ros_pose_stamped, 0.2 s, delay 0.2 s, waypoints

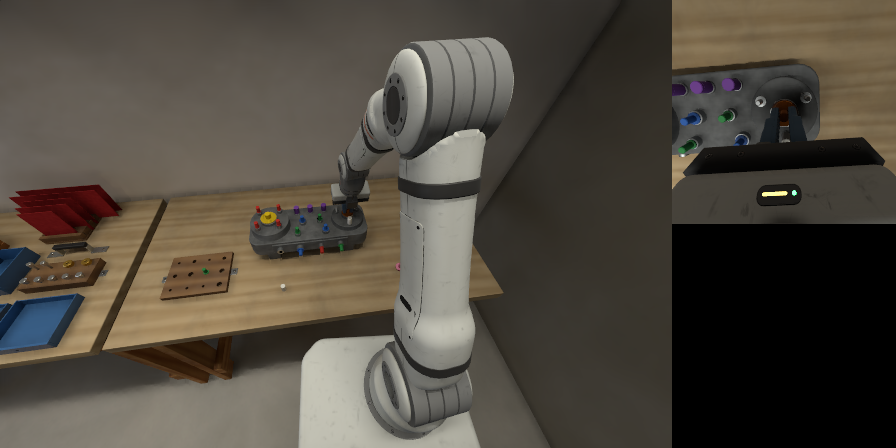R 559 77 149, 25 2 -97, 9 -100 1, 12. Base. Head -3 49. Camera -3 145 726, 65 -3 -76, -5 -100 0
pose: {position: {x: 0.5592, y: 0.0773, z: 0.1488}, orientation: {x: -0.991, y: -0.044, z: -0.126, w: 0.003}}
gripper: {position: 0.0121}
base: {forward: 0.0000, left: 0.0000, turn_left: 0.000}
head: {pan: -0.051, tilt: 0.862}

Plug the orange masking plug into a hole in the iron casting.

pose: {position: {x: 0.5596, y: 0.0773, z: 0.1516}, orientation: {x: -0.992, y: -0.042, z: -0.115, w: 0.006}}
gripper: {position: 0.0000}
base: {forward: 0.0008, left: 0.0000, turn_left: 0.000}
head: {pan: -0.048, tilt: 0.862}
